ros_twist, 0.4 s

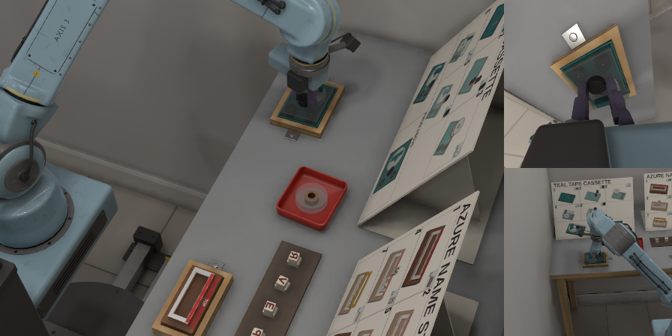R 397 -420 43, 1 0 -100, 29 96 0, 23. Camera -553 -801 1146, 55 29 -78, 41 -91 -6

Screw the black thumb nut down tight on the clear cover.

twist: {linear: {x: -0.016, y: 0.016, z: -0.003}, angular: {x: 0.02, y: -0.01, z: -2.13}}
gripper: {position: 0.015}
